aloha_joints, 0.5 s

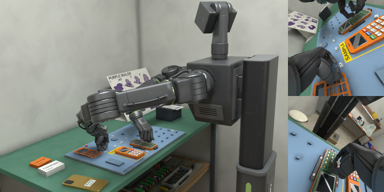R joints 84 3 -105 82 123 -75 -97, 359 85 34, 2 0 -100, -98 22 -2, 0, tips 14 31 91, 15 47 92, 6 37 59, -8 35 52, -18 34 47. L joints 83 59 -105 95 112 -46 -54, 494 230 18, -2 7 -100, -23 97 7, 5, tips 15 -27 90, 15 -52 92, 5 -37 62, -8 -34 56, -18 -33 50. Torso joints 729. Base. Camera -352 1107 545, 56 -80 -23, -82 -57 -3
[1.442, 1.022, -1.830, 1.657, 1.952, -0.801, -0.941, 0.06, 0.015, -0.027, 0.090, 0.015, -0.052, 0.092, 0.005, -0.037, 0.062, -0.008, -0.034, 0.056, -0.018, -0.033, 0.050, 1.460, 0.045, -1.838, 1.429, 2.141, -1.301, -1.696, 0.00, 0.014, 0.031, 0.091, 0.015, 0.047, 0.092, 0.006, 0.037, 0.059, -0.008, 0.035, 0.052, -0.018, 0.034, 0.047, 0.729, 0.000, 0.000, 0.000]

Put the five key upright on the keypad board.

[1.442, 1.021, -1.830, 1.656, 1.952, -0.800, -0.942, 0.07, 0.015, -0.026, 0.090, 0.015, -0.052, 0.092, 0.005, -0.037, 0.063, -0.008, -0.033, 0.055, -0.017, -0.033, 0.050, 1.514, -0.023, -1.943, 1.388, 2.244, -1.318, -1.867, 0.00, 0.014, 0.033, 0.090, 0.015, 0.045, 0.091, 0.006, 0.037, 0.059, -0.008, 0.034, 0.052, -0.018, 0.034, 0.047, 0.730, 0.000, 0.000, 0.000]
